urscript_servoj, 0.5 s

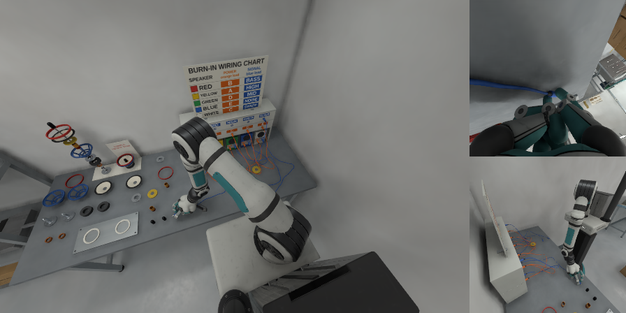R joints -31 59 116 -70 -37 8, 388 364 3, -5 63 -78, -6 77 63, 42, tips 0 41 57, -14 9 69, 13 18 147, -14 19 148, 11 0 73. Torso joints 780. Base. Camera 13 164 918, 57 -20 -80, -33 -94 0
servoj([-0.5414, 1.0213, 2.0308, -1.2164, -0.6480, 0.1356])
rq_move(188)
set_thumb([0.000, 0.041, 0.057])
set_index([-0.014, 0.009, 0.069])
set_middle([0.013, 0.018, 0.147])
set_ring([-0.014, 0.019, 0.148])
set_little([0.011, 0.000, 0.073])
set_torso([0.780])
set_base([0.000, 0.000, 0.0000])

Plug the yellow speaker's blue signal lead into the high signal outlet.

servoj([-0.5415, 1.0215, 2.0318, -1.2162, -0.6472, 0.1355])
rq_move(232)
set_thumb([0.000, 0.038, 0.080])
set_index([0.006, -0.002, 0.024])
set_middle([-0.001, 0.001, 0.134])
set_ring([0.002, 0.001, 0.134])
set_little([-0.005, 0.005, 0.020])
